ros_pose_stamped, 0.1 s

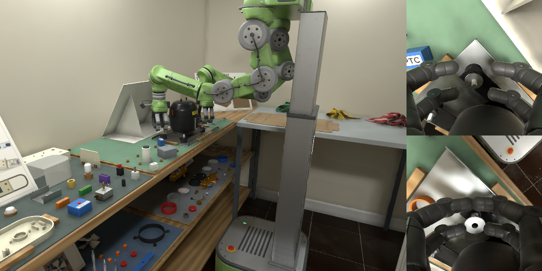R 360 15 880, 0 0 -100, -71 71 0, 0, tips 18 -8 130, 18 5 130, -18 19 131, -18 -18 131. L 495 240 881, 1 -2 -100, 71 -71 2, 35, tips 18 26 131, 18 -25 131, -18 -26 131, -18 25 130. Base. Camera -214 1314 1248, 39 -87 -29, -91 -42 2
right_pose: {position: {x: 0.3598, y: 0.0146, z: 0.8802}, orientation: {x: -0.383, y: 0.924, z: -0.002, w: 0.001}}
right_gripper: {position: 0.0000}
right_thumb: {thumb_x: 0.0180, thumb_y: -0.0080, thumb_z: 0.1300}
right_index: {index_x: 0.0184, index_y: 0.0050, index_z: 0.1301}
right_middle: {middle_x: -0.0184, middle_y: 0.0189, middle_z: 0.1307}
right_ring: {ring_x: -0.0184, ring_y: -0.0181, ring_z: 0.1307}
left_pose: {position: {x: 0.4951, y: 0.2397, z: 0.8811}, orientation: {x: 0.924, y: 0.382, z: 0.002, w: 0.012}}
left_gripper: {position: 0.0349}
left_thumb: {thumb_x: 0.0184, thumb_y: 0.0259, thumb_z: 0.1309}
left_index: {index_x: 0.0184, index_y: -0.0250, index_z: 0.1306}
left_middle: {middle_x: -0.0184, middle_y: -0.0257, middle_z: 0.1306}
left_ring: {ring_x: -0.0184, ring_y: 0.0254, ring_z: 0.1304}
base: {forward: 0.0000, left: 0.0000, turn_left: 0.000}

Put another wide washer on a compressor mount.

right_pose: {position: {x: 0.3598, y: 0.0144, z: 0.8790}, orientation: {x: -0.383, y: 0.924, z: -0.001, w: 0.003}}
right_thumb: {thumb_x: 0.0180, thumb_y: -0.0069, thumb_z: 0.1292}
right_index: {index_x: 0.0184, index_y: 0.0021, index_z: 0.1286}
right_middle: {middle_x: -0.0184, middle_y: 0.0160, middle_z: 0.1293}
right_ring: {ring_x: -0.0184, ring_y: -0.0151, ring_z: 0.1293}
left_pose: {position: {x: 0.4950, y: 0.2398, z: 0.8810}, orientation: {x: 0.924, y: 0.382, z: 0.002, w: 0.012}}
left_gripper: {position: 0.0356}
left_thumb: {thumb_x: 0.0184, thumb_y: 0.0258, thumb_z: 0.1309}
left_index: {index_x: 0.0184, index_y: -0.0253, index_z: 0.1307}
left_middle: {middle_x: -0.0184, middle_y: -0.0258, middle_z: 0.1305}
left_ring: {ring_x: -0.0184, ring_y: 0.0250, ring_z: 0.1309}
base: {forward: 0.0000, left: -0.0001, turn_left: 0.000}
